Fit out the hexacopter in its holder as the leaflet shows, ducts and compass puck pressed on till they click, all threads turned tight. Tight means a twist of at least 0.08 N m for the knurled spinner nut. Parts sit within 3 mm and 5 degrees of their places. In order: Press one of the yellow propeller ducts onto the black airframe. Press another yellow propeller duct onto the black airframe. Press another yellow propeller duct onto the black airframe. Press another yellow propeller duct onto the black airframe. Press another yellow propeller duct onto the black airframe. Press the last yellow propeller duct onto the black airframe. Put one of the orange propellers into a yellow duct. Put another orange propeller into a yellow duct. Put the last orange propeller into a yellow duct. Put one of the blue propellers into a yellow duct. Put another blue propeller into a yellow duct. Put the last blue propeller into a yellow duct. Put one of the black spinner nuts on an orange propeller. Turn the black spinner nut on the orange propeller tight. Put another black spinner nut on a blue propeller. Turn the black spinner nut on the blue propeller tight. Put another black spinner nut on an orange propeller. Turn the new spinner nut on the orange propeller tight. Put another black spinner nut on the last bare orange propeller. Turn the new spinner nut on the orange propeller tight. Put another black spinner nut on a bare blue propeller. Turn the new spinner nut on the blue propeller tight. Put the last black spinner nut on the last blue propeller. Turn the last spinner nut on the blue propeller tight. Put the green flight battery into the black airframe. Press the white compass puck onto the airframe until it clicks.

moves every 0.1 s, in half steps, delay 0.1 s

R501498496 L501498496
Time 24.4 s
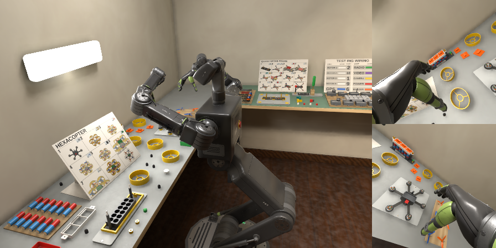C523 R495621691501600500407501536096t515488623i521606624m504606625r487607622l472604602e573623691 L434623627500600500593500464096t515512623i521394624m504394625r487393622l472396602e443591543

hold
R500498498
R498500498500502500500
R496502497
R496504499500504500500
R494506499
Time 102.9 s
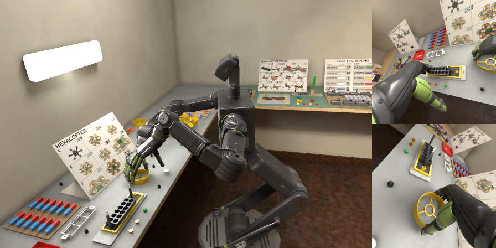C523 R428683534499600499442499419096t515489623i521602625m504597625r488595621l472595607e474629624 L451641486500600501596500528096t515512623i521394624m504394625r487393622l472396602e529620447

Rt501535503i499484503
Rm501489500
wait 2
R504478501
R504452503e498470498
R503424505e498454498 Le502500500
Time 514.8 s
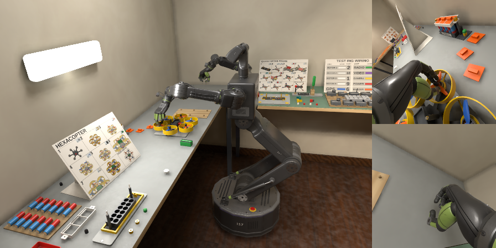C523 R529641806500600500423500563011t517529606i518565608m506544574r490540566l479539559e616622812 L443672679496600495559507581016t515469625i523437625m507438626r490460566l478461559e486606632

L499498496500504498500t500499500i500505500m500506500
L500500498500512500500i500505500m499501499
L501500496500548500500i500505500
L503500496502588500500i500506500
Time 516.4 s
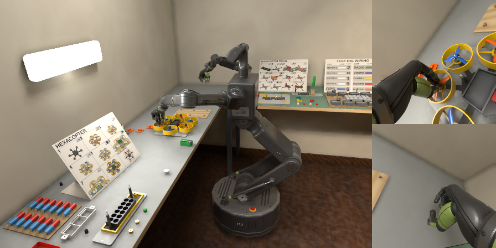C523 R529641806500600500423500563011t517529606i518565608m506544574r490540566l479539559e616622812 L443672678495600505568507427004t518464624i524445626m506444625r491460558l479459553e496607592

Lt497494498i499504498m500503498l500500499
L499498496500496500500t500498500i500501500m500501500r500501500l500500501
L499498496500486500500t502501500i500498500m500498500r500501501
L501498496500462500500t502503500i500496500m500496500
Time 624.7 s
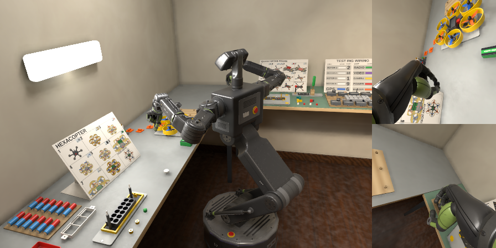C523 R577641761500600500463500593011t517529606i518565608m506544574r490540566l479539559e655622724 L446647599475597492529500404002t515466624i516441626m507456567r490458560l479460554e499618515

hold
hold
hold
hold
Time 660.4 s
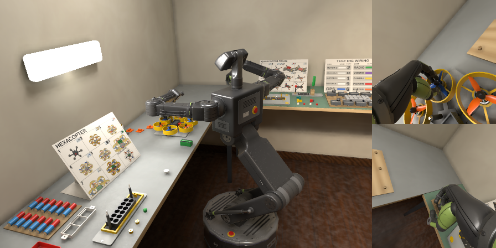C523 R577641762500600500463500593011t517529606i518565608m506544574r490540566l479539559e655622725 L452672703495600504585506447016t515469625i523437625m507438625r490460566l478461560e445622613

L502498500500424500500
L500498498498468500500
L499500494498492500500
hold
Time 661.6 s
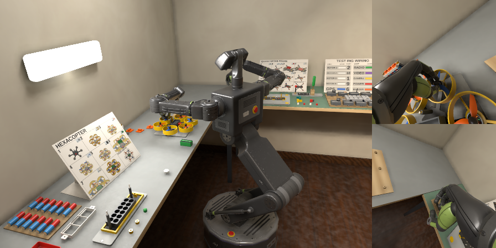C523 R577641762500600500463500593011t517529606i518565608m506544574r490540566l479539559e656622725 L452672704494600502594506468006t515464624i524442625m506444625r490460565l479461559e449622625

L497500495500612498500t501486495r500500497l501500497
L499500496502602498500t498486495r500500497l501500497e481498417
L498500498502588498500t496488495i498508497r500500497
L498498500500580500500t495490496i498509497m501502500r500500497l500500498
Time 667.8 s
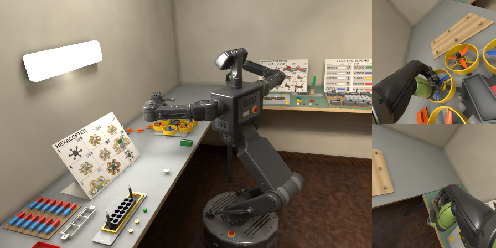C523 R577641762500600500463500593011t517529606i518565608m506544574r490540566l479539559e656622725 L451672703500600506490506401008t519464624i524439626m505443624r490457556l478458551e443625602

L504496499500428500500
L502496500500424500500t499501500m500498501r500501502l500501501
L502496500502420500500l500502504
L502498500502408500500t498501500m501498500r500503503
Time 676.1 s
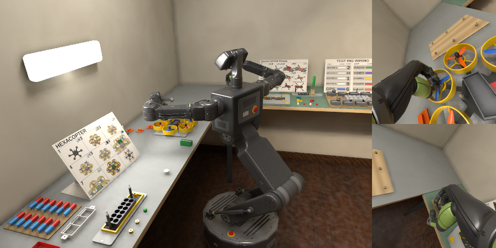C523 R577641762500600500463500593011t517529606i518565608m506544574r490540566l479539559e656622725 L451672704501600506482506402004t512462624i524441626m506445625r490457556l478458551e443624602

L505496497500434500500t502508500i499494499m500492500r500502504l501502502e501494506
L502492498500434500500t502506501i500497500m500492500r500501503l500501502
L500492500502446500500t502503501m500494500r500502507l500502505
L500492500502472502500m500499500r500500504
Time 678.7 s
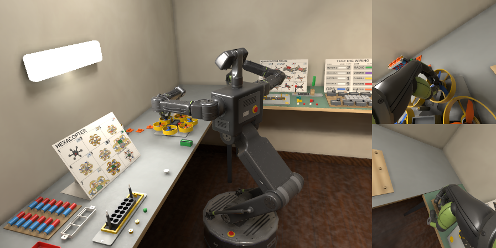C523 R577641762500600500463500593011t517529606i518565608m506544574r490540566l479539559e656621725 L452672704493600501599507490008t515464623i523440625m506440624r490460558l479459553e451622629

L494498497t501495499i499503499m500501500r500499499l500499499
L496498497500504498500t501497500i500502500
L496498497500512498500t501495499r499499499e496492491
L497500495500548500500t501493498i500502499r499499499
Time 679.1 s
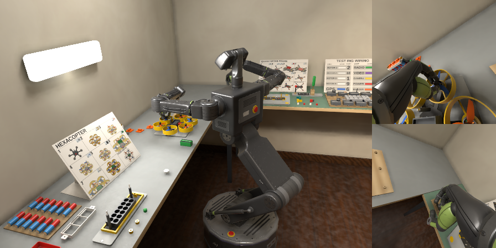C523 R577641762500600500463500593011t517529606i518565608m506544574r490540566l479539559e656621725 L452672704494600501599506487008t515465624i523441625m506441624r490459557l478458552e451622629

L497500495500588500500t501491497i499503499m500501499
L495500493500608500500t501490497m500502499r500499499l500500499e465500402
L495500493500610500500t501489497i499504499m500502499
L495498495500600500500t499489496m500502499e482494421
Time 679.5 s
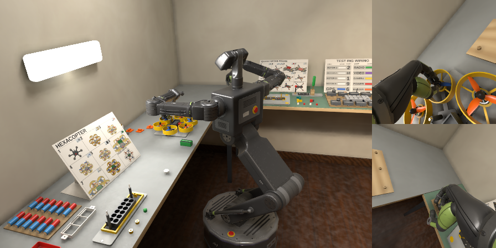C523 R577641762500600500463500593011t517529606i518565608m506544574r490540566l479539559e655622725 L452672704496600504571506429006t518463623i523442625m506442623r490458556l478458551e445621614

L496498497502586498500i499507497m500503499
L500500500500474500500t495491496e503506517
Li500506498
Lt495491497
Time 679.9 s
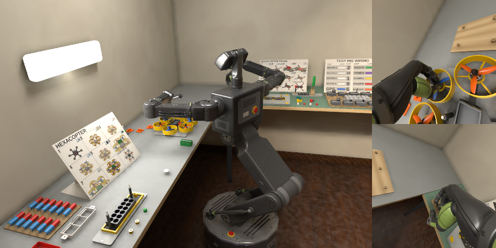C523 R577641762500600500463500593011t517529606i518565608m506544574r490540566l479539559e656622725 L452672704497600503552504415004t518461623i523443624m506441624r490457556l478458551e443621605

Li500503499
hold
L495498495502494500500t498494498i499501500m500503499
L493498495502480500500t500499500i500501500m500501500
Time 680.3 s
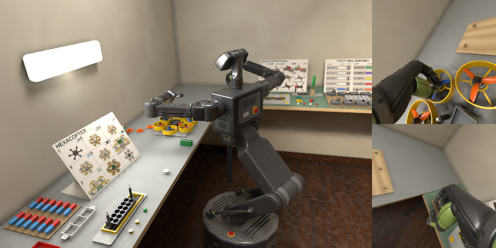C523 R577641762500600500463500593011t517529606i518565608m506544574r490540566l479539559e655623725 L452672704497600504559505419005t517462623i524444624m506441624r490457556l478458551e444622608

L493498495502460500500t500502500i500499500m500498500
L494498497500438500500t499503500i500498500m500496500
L496496497500426500500m500497500
L500494500500428502500i500499499m500499500e524492568
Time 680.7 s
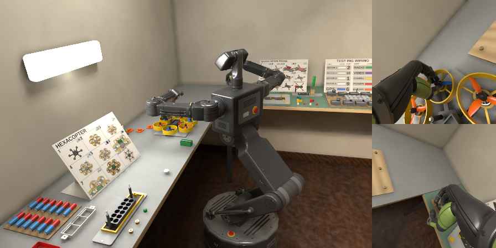C523 R577641762500600500463500593011t517529606i518565608m506544574r490540566l479539559e655623725 L451672703496600504584506445012t517466624i524441625m506438624r490457556l478458551e445622614

L502492500500444502500
L502492498500470502500t500499499
L501496496500492500500t501498499
Lt501498499
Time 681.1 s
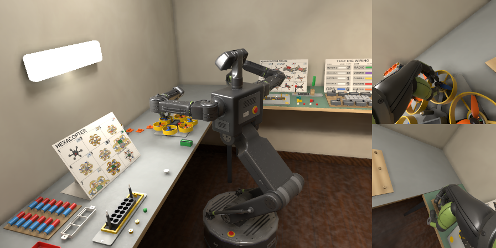C523 R577641762500600500463500593011t517529606i518565608m506544574r490540566l479539559e655622725 L451671704494600502597506476013t516467623i524441624m506438624r490457556l478458551e449621625

L500498498
hold
Lt500498499
L500498500t500498499
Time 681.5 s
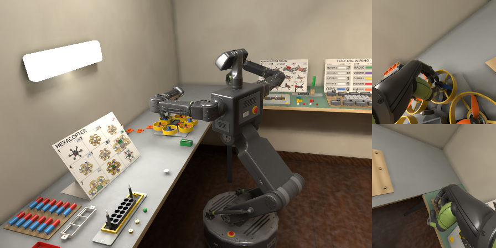C523 R577641762500600500463500593011t517529606i518565608m506544574r490540566l479539559e655622725 L451671704494600502597506476013t517467623i524440624m506438624r490457556l478458551e449621625

hold
Lt501497500
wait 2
L498476498t501502500i500496501m500496500r500500501l500500501
L499452496500502500500t500518501i500482502m500483501r500501502l500502504
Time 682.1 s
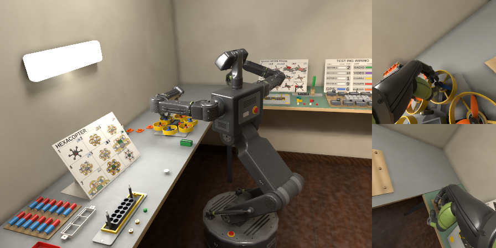C523 R577641762500600500463500593011t517529606i518565608m506544574r490540566l479539559e655622725 L452671704494600502597506476012t516466623i524440624m506438624r490457556l478458551e450621625

L497432481500508500500t499532501i500470501m500472501r500502506l500501503
L495424462498516498500t498536501i500466501m500467501r500501504l501502505e486460455
L489434439498520498500i499478500l501500503
L485450418498522498500i499489499r500500502l500500503
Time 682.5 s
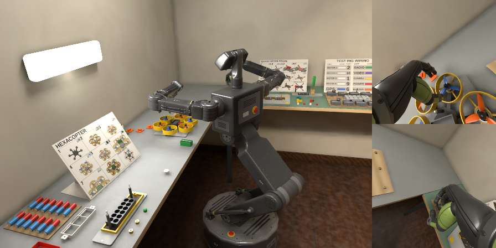C523 R577641762500600500463500593011t517529606i518565608m506544574r490540566l479539559e655622725 L451658700495600502595506470071t516496625i524410626m506410626r490459561l478460555e448615620

L483472405498522498500t500503499l500500502
L484486403500522498500r500500502
L484496401498522498500r500500502l501500501
L484498401498522498500r500500502l501500501
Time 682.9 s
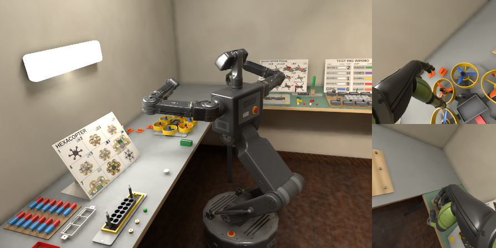C523 R577641762500600500463500593011t517529606i518565608m506544574r490540566l479539559e655622725 L447651681496600502589505454093t515507624i523399626m506399626r490459563l478460558e443614597

L484500399498522498500r500500502
L484498399498522498500l500501501
L484498401499522496500r500501501
L482498401498522498500
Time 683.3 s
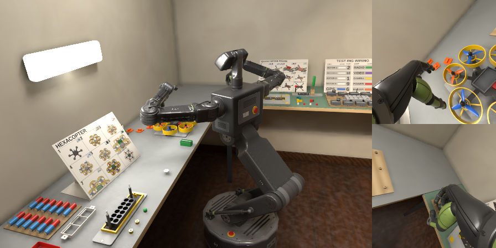C523 R577641762500600500463500593011t517529606i518565608m506544574r490540566l479539559e655622725 L444651659497600502580503440093t515507624i523399625m506399626r490459565l479461559e446618570

L482500401498522498500
L484500403498522498500
L485498408498520498500
L485498416498518498500
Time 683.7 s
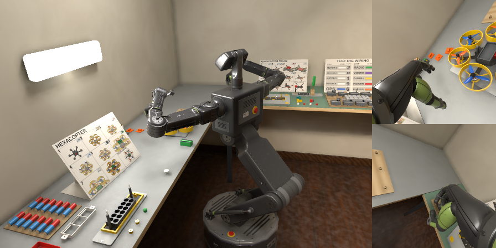C523 R577641761500600500463500593011t517529606i518565608m506544574r490540566l479539559e655622725 L440651638499600501568502427093t515507624i523399625m506399626r490460566l478461560e458623545

L488500435498514500500
L490500455498508500500e532516469
L494500477
hold
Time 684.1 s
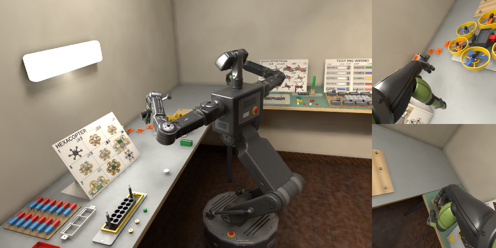C523 R577641761500600500463499593011t517529606i518565608m506544574r490540566l479539559e655623725 L438651622500600501560501420093t515507624i523399625m506399626r490460566l478461560e469626532

hold
hold
hold
hold
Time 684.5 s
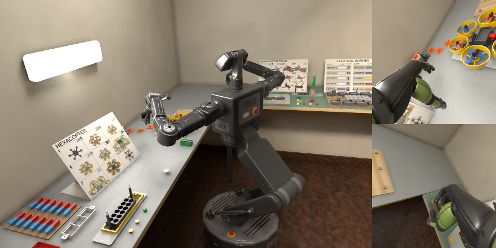C523 R577641761500600500463500593011t517529606i518565608m506544574r490540566l479539559e655623725 L438651622500600500560500420093t515507624i523399625m506399626r490460566l478461560e470627532

R500500500
L498500502
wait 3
B499497502
B497488508
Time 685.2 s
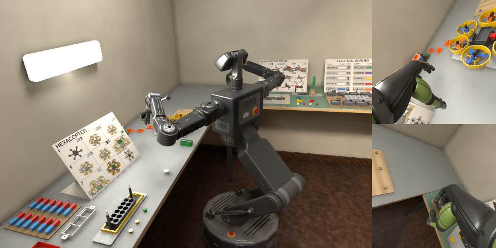C523 R577641761500600500463500593011t517529606i518565608m506544574r490540566l479539559e655623726 L437651622500600500560500420093t515507624i523399625m506399626r490460566l478461560e470627532

B494475516
B490462523
B488452529
B487446534
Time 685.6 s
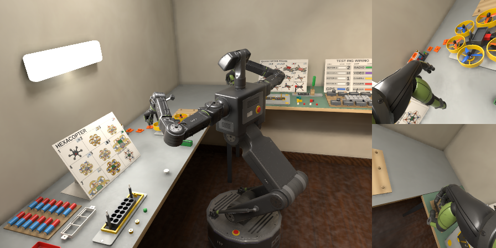C523 R580641768500600500458500591011t517529606i518565608m506544574r490540566l479539559e663623738 L449651620500600500565500424093t515507624i523399625m506399626r490460566l478461560e489627533

B486441538
B486441538
B486443536
B487449532
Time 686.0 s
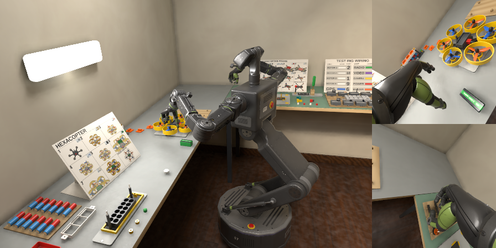C523 R586641779500600500449499586011t517529606i518565608m506544574r490540566l479539559e669623756 L470651620500600500572500431093t515507624i523399625m506399626r490460566l478461560e516627536

B489458527
B492468520
B495481512
B498493505
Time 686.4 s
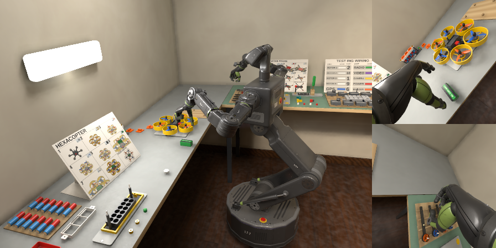C523 R591641790499600500442500581011t517529606i518565608m506544574r490540566l479539559e675623774 L489650622499600500578500437093t515507624i523399625m506399626r490460566l478461560e541627542

hold
hold
hold
hold
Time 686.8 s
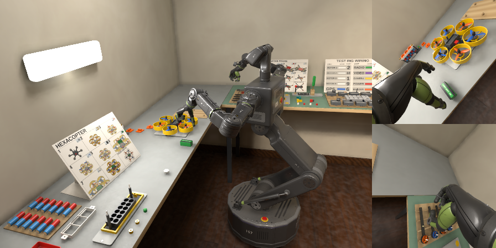C523 R590641790500600501441499581011t517529606i518565608m506544574r490540566l479539559e675623775 L489651620500600500578500438093t515507624i523399625m506399626r490460566l478461560e543627542

hold
hold
hold
Re507488497 L498504500e507486497
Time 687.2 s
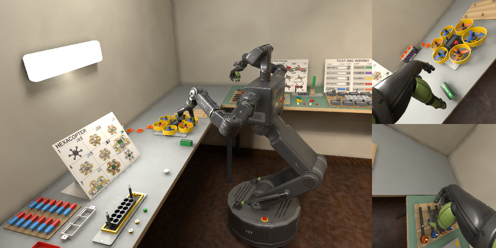C523 R591641791500600500441500581011t517529606i518565608m506544574r490540566l479539559e675623775 L490651621500600500578500438093t515507624i523399625m506399626r490460566l478461560e543627542

L500524500
L502548500
L502570498
L500578500500502500500
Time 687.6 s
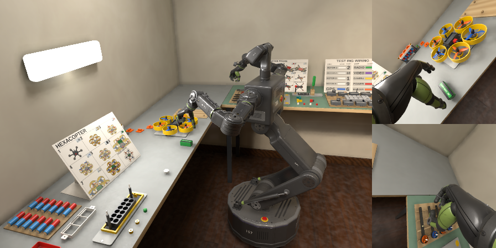C523 R590641791500600500441500581011t517529606i518565608m506544574r490540566l479539559e676622775 L490656621500600500578500438093t515507624i523399625m506399626r490460566l478461560e545625541

L500570500
L500550500
L500526500
hold
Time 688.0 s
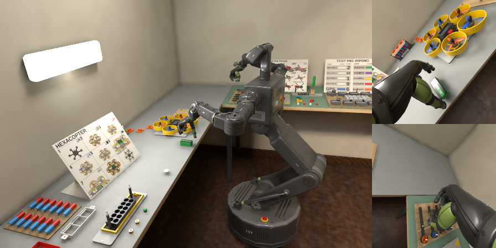C523 R590641791500600500441500581011t517529606i518565608m506544574r490540566l479539559e676622775 L490671621500600500578500437093t515507624i523399625m506399626r490460566l478461560e548624540

hold
hold
L496492497500494500500
L491486494500486500500
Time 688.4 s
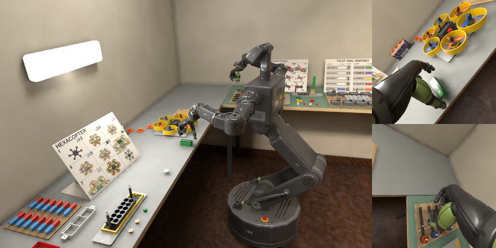C523 R590641791500600500441500581011t517529606i518565608m506544574r490540566l479539559e676622775 L490672621500600500579500439093t515507624i523399625m506399626r490460566l478461560e548624540

L491488494500478500500
L493494497500472500500
L494498499500472500500
L493500497500474500500
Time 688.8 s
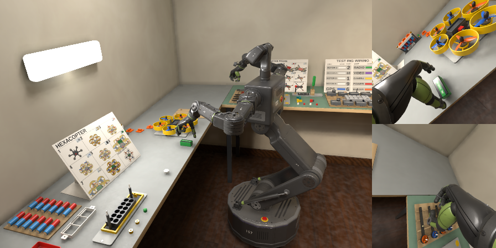C523 R590641791500600500441499581011t517529606i518565608m506544574r490540566l479539559e676622775 L488670620500600500588500452093t515507624i523399625m506399626r490460566l478461560e547624540

L491506492498484500500
L489512492498494500500
L493510495e498506500
Le500506500
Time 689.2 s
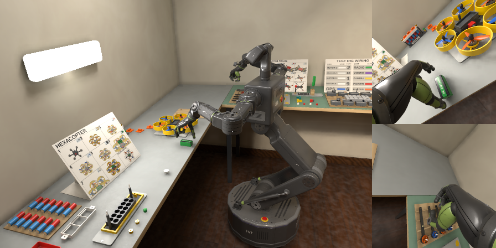C523 R590641791500600500441500581011t517529606i518565608m506544574r490540566l479539559e676622775 L487672618500600500592500462093t515507624i523399625m506399626r490460566l478461560e545624541

hold
hold
L500518502
L500538502
